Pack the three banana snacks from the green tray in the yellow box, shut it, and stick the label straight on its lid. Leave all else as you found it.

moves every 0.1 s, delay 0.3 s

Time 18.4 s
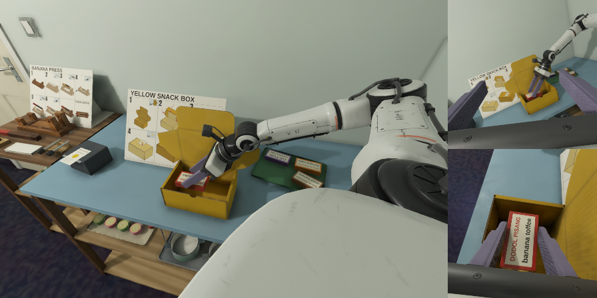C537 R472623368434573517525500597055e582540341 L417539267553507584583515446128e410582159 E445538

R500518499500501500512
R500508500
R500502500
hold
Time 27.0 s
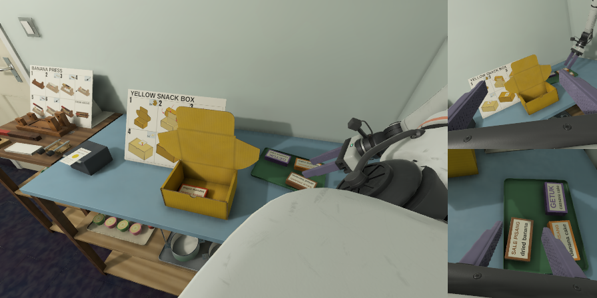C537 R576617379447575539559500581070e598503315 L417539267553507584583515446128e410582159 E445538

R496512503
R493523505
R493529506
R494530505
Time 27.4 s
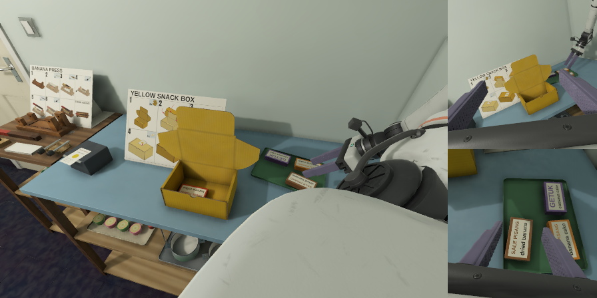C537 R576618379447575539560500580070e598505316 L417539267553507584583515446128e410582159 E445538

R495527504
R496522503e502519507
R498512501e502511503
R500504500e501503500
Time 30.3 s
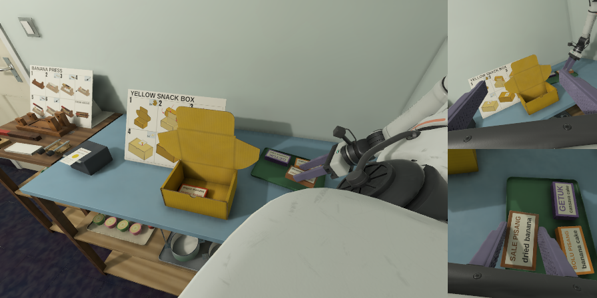C537 R566621379446577534554500584055e596504319 L417539267553507584583515446128e410582159 E445538

R449492463497490500500e487484500
R449493464498492500500
R448493466498493501500
R447491469499495501500
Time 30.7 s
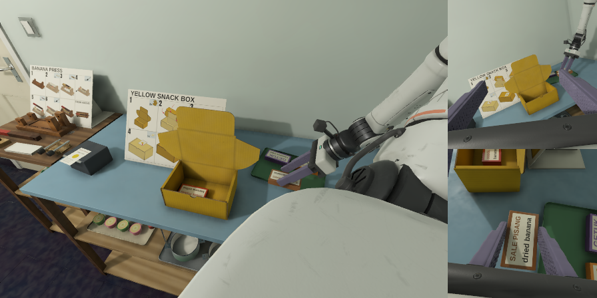C537 R544616363443579520538504592055e589494319 L417539267553507584583515446128e410582159 E445538

R446489473499496501500
R444486479500497501500
R443485486500497501500
R442483498501497502500
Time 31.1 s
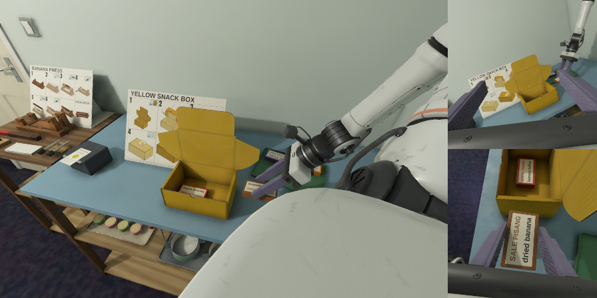C537 R521612350441579514531505595055e587492318 L417539267553507584583515446128e410582159 E445538

R443482509502498502500
R446484523503499502500
R450488533503499503500
R456498541504499503500
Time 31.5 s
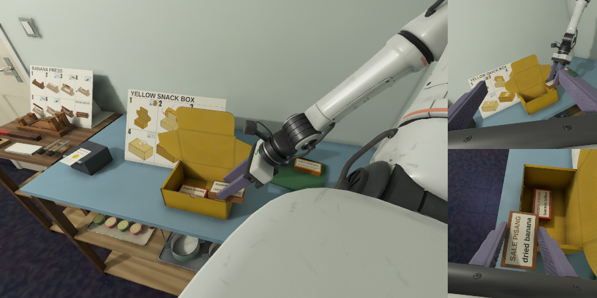C537 R495605348440579513527504596055e582494325 L417539267553507584583515446128e410582159 E445538

R464508543504500503500
R479518532
R491522519
R498514509e505521509
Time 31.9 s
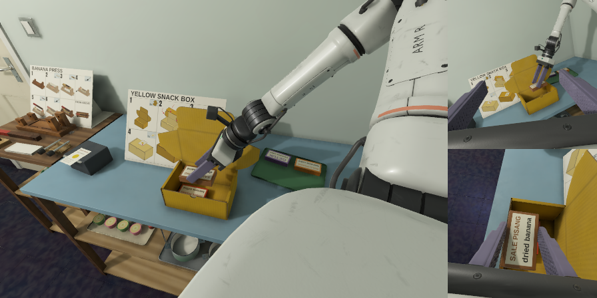C537 R476605363438577516525501597055e566497337 L417539267553507584583515446128e410582159 E445538

Re503507502
hold
hold
R499514501e503516506
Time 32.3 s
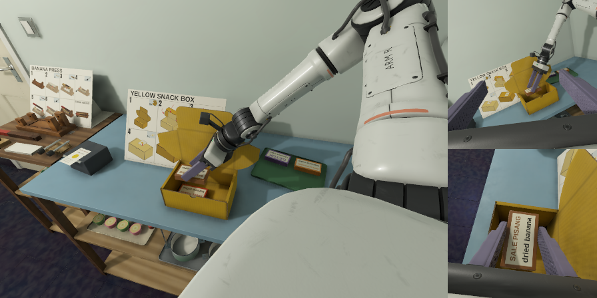C537 R474610368437576517526500597055e566505341 L417539267553507584583515446128e410582159 E445538

R496527501e505533512
R495536501e507543513
R495537502
R498531502
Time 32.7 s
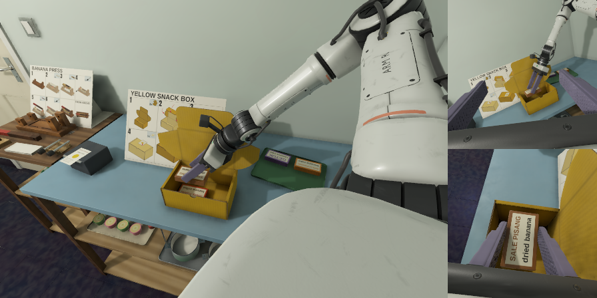C537 R473616368437576516526500597055e567512344 L417539267553507584583515446128e410582159 E445538

R500522502501500500512
R500511500
hold
hold
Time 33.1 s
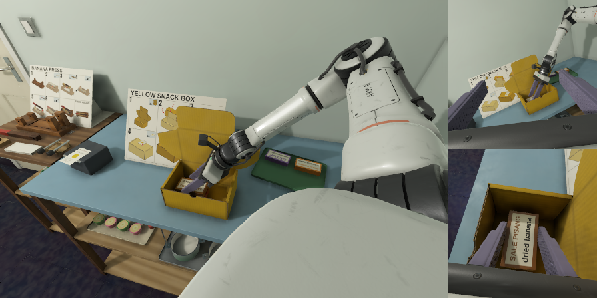C537 R471629369437576517526500597055e569527347 L417539267553507584583515446128e410582159 E445538

R500500500
hold
hold
hold
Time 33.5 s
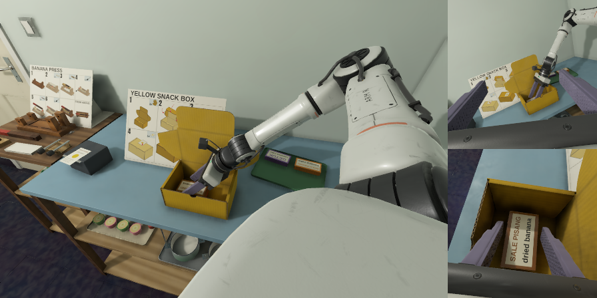C537 R471630369437576517526499597067e569529348 L417539267553507584583515446128e410582159 E445538

R501487499
R502471498
R500456495501503497500e495454491
R499449492502506493503
R501446489503511490500
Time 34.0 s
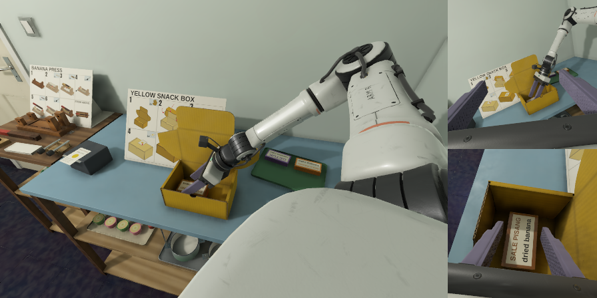C537 R472624368437576517526499597067e570523346 L417539267553507584583515446128e410582159 E445538

R508446486503516488500e482439475
R522449488501517488500e490440466
R534454491497516490500e510455461
R544461496493513494500e532474460
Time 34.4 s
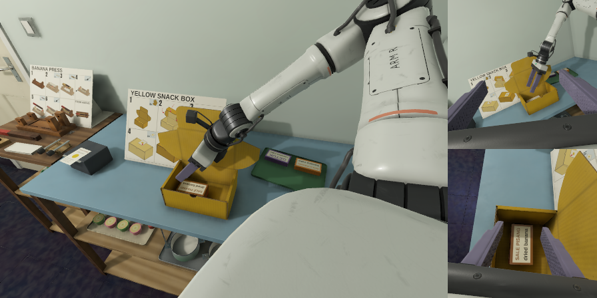C537 R473601364451582529540492591067e564499338 L417539267553507584583515446128e410582159 E445538

R551468500491511497500e546492463
R553475504490508499500
R553481506489505502500
R553486510489502505500
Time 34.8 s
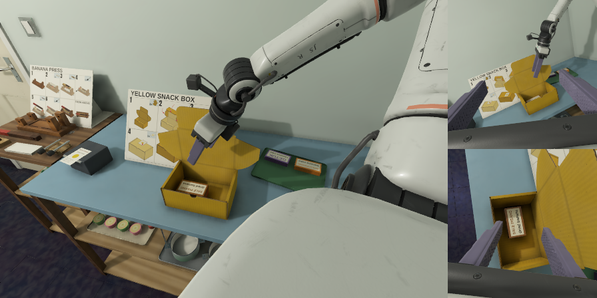C537 R491584362465588531557494582070e577486322 L417539267553507584583515446128e410582159 E445538

R553490514490500508500
R553495518493499510500
R553498521495499511500
R552501524498498512500
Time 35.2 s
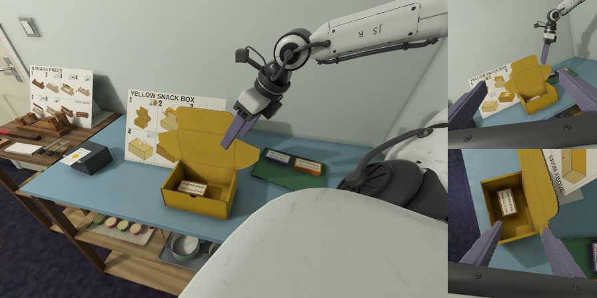C537 R514577367458589519560511579070e599498309 L417539267553507584583515446128e410582159 E445538

R552505526501498511500
R551510527503499510500
R550514528505500508500
R549519528507500506500
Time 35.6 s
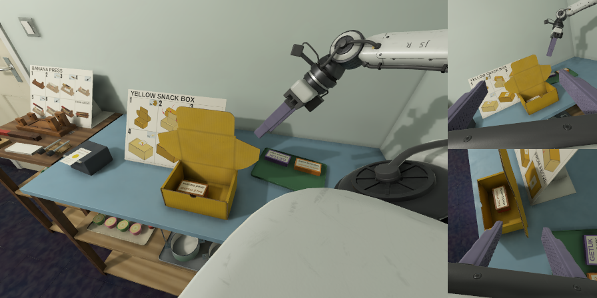C537 R536577376442580515555525580070e610513301 L417539267553507584583515446128e410582159 E445538

R548522528507500505500
R547527526508499502500
R546531524508499499500
R543536521508499497500
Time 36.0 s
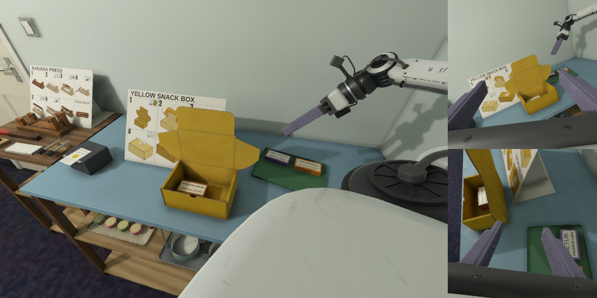C537 R558585389433571521551524583070e613526301 L417539267553507584583515446128e410582159 E445538

R541540519508498495500
R539543516507496493500
R536545513507494491500
R528539509505494491500
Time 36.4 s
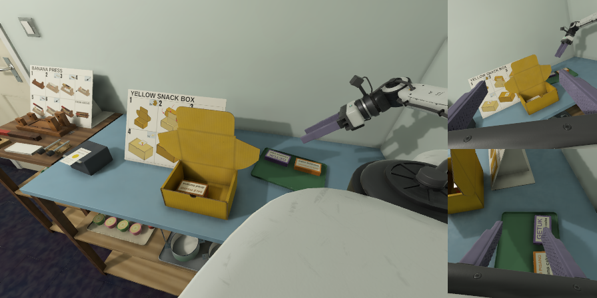C537 R577600398434570527549513586070e612536307 L417539267553507584583515446128e410582159 E445538

R519529505503495493500
R510516502501497495500
hold
R501501500500500499500
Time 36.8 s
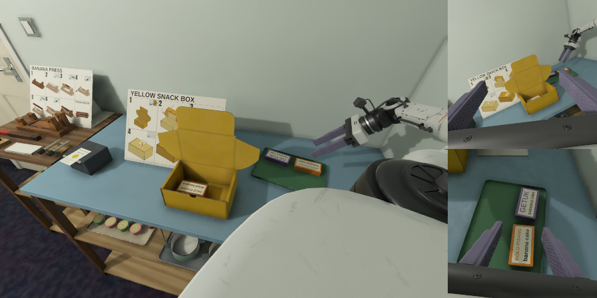C537 R589616402439574527541501591070e607544315 L417539267553507584583515446128e410582159 E445538

R500500500
R500501501
R496510502
R493521503
R491528504
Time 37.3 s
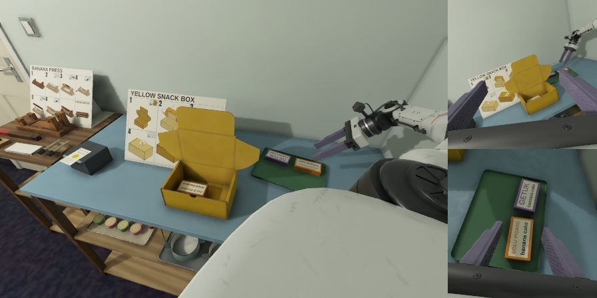C537 R590618402440575526541500591070e607545316 L417539267553507584583515446128e410582159 E445538

R492530504
R494527503
R496523502
R498514501e495512503
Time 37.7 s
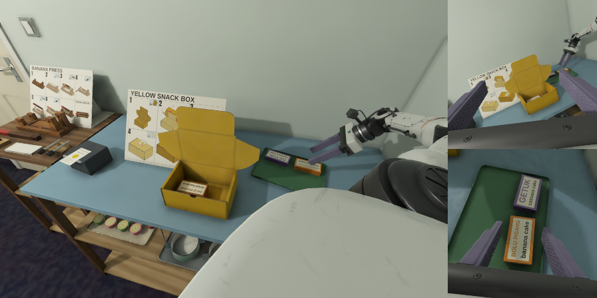C537 R587627403440575526541500591070e603550320 L417539267553507584583515446128e410582159 E445538

hold
hold
R501500500500500500460
R500500500500500500460
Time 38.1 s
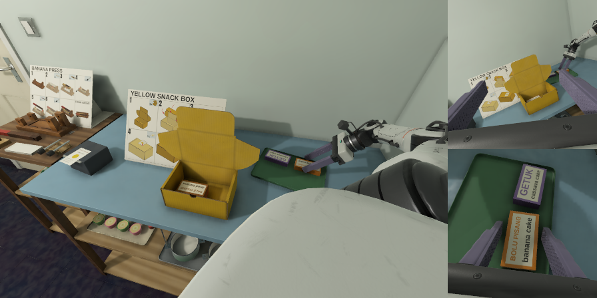C537 R585636404440575526541500591070e601555321 L417539267553507584583515446128e410582159 E445538

R500500500500500500460
hold
R500500500500500500460
R500500500500500500490
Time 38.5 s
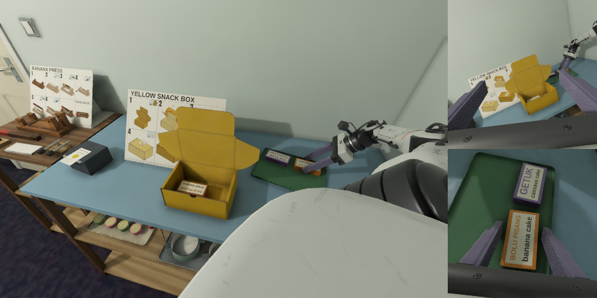C537 R585636404440575526541500591068e601555321 L417539267553507584583515446128e410582159 E445538

R500500500500500500490
R500500500500500500490
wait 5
R499487500e506494494
R497474498
R488468489498499500500
R476467479497498500500
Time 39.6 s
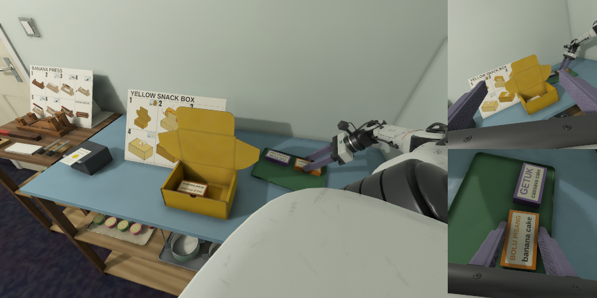C537 R586635404440576526541500591055e602554320 L417539267553507584583515446128e410582159 E445538

R466476468496497500500
R460487460495496500500
R457494457495495501500e512486474
R457496456496495501500e510489478
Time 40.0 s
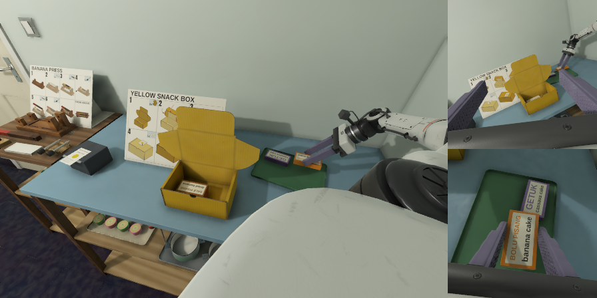C537 R578622398441577523539502592055e610542310 L417539267553507584583515446128e410582159 E445538

R457496456496495500500e506485482
R455494458496495500500e504484487
R454494460497496500500
R454492462498496500500
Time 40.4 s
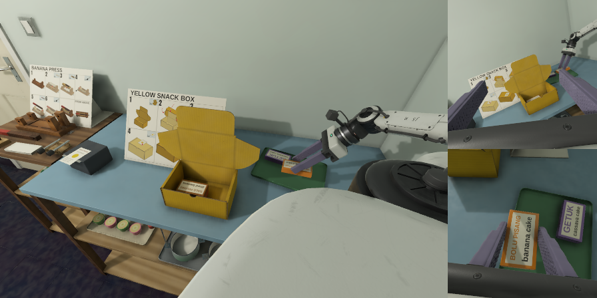C537 R560619379440579515534508594055e614535300 L417539267553507584583515446128e410582159 E445538

R453491464498496500500
R451489467498496500500
R449488471498497500500
R447487475499497500500e490487521
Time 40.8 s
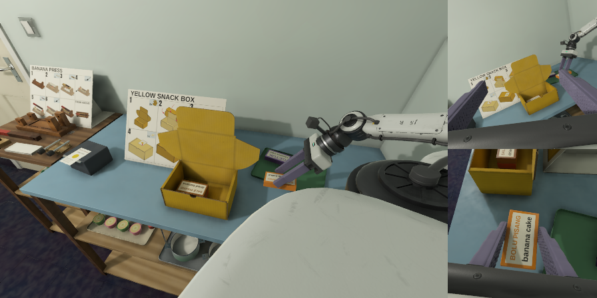C537 R540616362440580509528511595055e614527299 L417539267553507584583515446128e410582159 E445538

R446485481500497501500
R445484489501498501500
R444484498502499501500
R443484507503499502500e476510540
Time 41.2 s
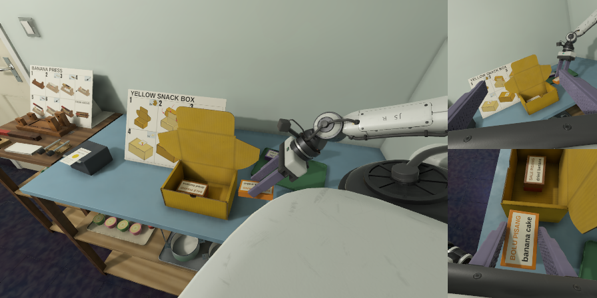C537 R518610350441580505524512596055e609521308 L417539267553507584583515446128e410582159 E445538

R445487518505500503500e476522539
R449491528507502503500
R456501537507504503500
R464511539506504503500
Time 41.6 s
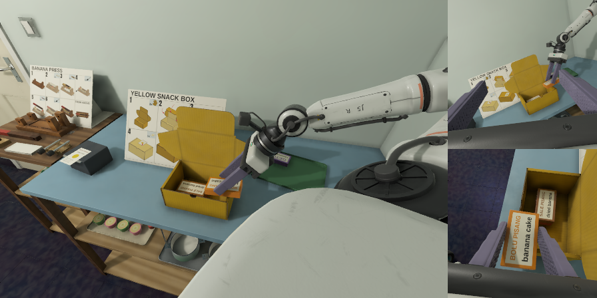C537 R493604351440579506521509597055e599524326 L417539267553507584583515446128e410582159 E445538

R478519529504502502500
R491522517502501501500
R499515508
hold
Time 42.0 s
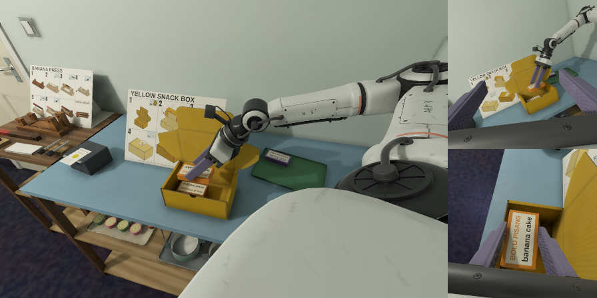C537 R475606365437576515525501597055e587535338 L417539267553507584583515446128e410582159 E445538

hold
hold
R499510500
R497521501
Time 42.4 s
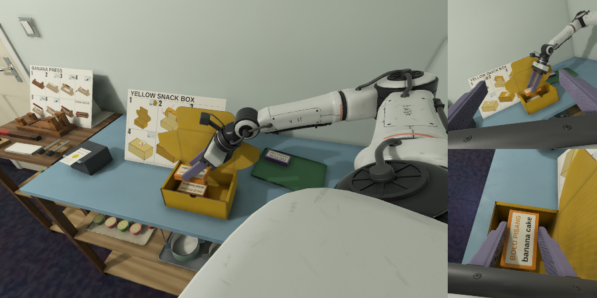C537 R474611368437576516525500597055e586536339 L417539267553507584583515446128e410582159 E445538

R495527502
R495527502
R497523501
R499517500500500500512
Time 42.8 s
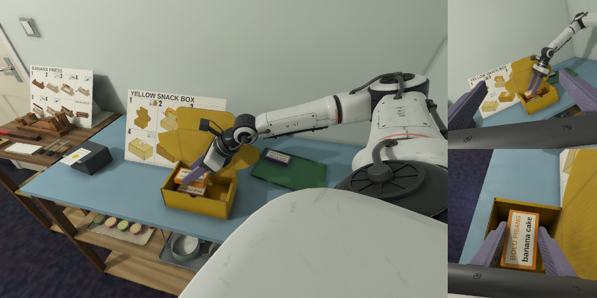C537 R472618369437576516525500597055e583539341 L417539267553507584583515446128e410582159 E445538

R501509500
R501503500
hold
hold
